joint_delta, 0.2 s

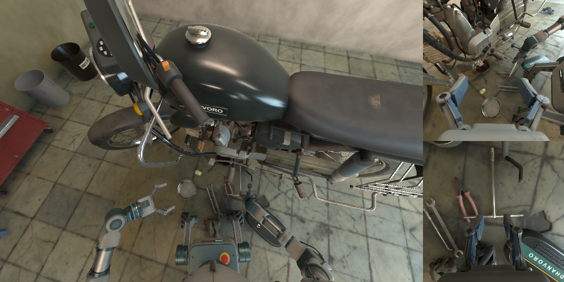R joints 24 32 -43 90 0 -48 -123, 390 -239 145, 34 -2 -94, -9 -100 -1, 40. L joints 0 34 15 136 86 -63 118, 396 192 522, 37 -80 -47, -92 -38 -9, 96. Torso joints 12. Base. Camera 388 -2 1231, 36 -1 -93, -4 -100 0

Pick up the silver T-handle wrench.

R545457485386501555490500 L500500500500500500499500 B500500500
